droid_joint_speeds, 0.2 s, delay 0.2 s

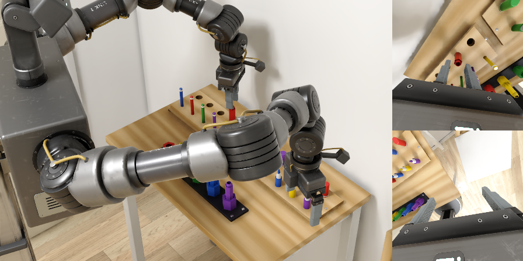R joints 117 34 -125 93 -70 22 146, 564 -320 213, 0 0 -100, 0 -100 0, 110. L joints 102 19 -124 74 -64 19 103, 621 231 114, 0 0 -100, -68 -73 0, 34. Torso joints 716. Base. Camera 7 -1245 1316, 24 73 -64, 93 -35 -5

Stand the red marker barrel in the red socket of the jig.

[0.00, 0.00, 0.00, 0.00, 0.00, 0.00, 0.00, 0.00, -0.04, 0.01, 0.00, 0.01, 0.02, -0.04, 0.01, 0.69, 0.000, 0.000, 0.000, 0.00]
